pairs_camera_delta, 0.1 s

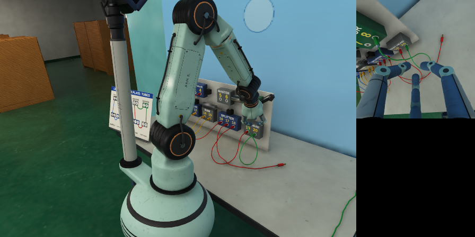R 352 13 1075, 35 53 78, -18 85 -50, 24, tips 0 -20 146, 17 10 147, -17 10 147. Base. Camera 738, -7 -91 -41

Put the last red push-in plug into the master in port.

position x=+38 y=+27 z=-20 rotation rx=+1.4 ry=-3.3 rz=+0.9 thumb thumb_x=+0 thumb_y=+0 thumb_z=+0 index index_x=+0 index_y=+0 index_z=+1 middle middle_x=-1 middle_y=+1 middle_z=+0 | base forward=+0 left=+0 turn_left=+0.0
